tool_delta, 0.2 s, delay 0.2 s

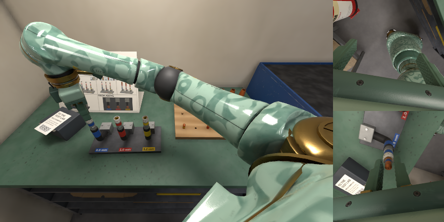R -261 313 311, -1 100 0, 55 1 -84, 21. L -408 213 -47, 0 100 0, 77 0 64, 110. Base. Head -40 44. Camera 511, 0 69 72, 100 0 0

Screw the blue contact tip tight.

R500500501500500548479 L500500500 B500500500
